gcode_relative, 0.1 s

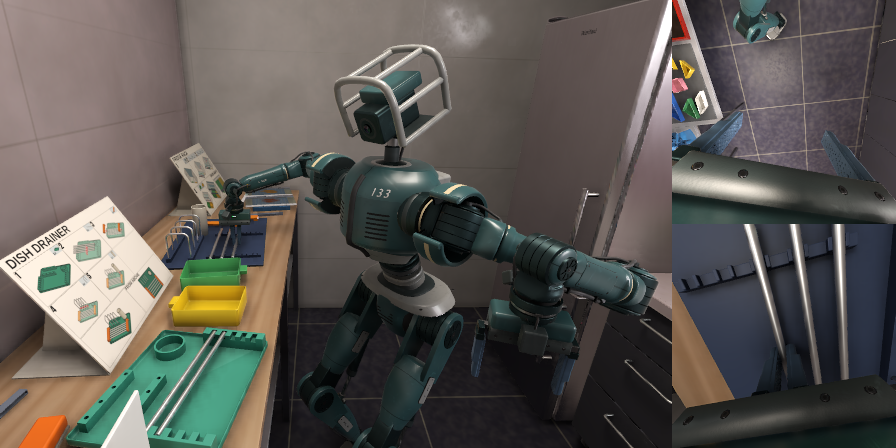R 195 -604 28, 0 0 -100, 86 -50 0, 9. L 197 460 172, 0 0 -100, -57 82 0, 110. Base. Camera 728 644 604, -59 -72 -35, -78 62 3

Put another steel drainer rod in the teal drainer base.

T1 G91 G1 X0.8 Y1.9 Z16.6 A0.0 B0.0 C0.0 S0.1
